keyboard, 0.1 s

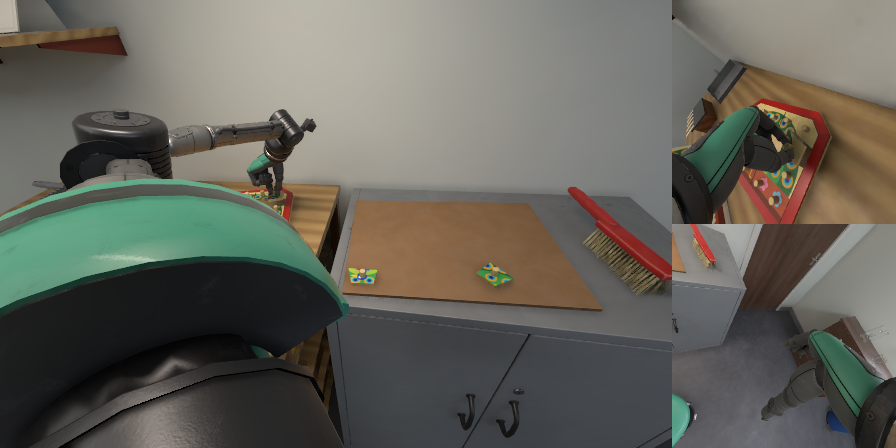R 397 155 -206, 0 100 -1, 87 1 50, 96, tips 15 -12 123, 21 106 124, 4 106 125, -13 107 122, -28 104 102. L -202 397 702, -1 100 1, 83 1 -56, 0, tips 15 -36 125, 16 -58 126, 6 -44 67, -10 -41 60, -22 -41 54. Base. Head 60 35. Camera 1359, -4 60 80, 100 7 0

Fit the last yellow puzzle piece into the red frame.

L> f3
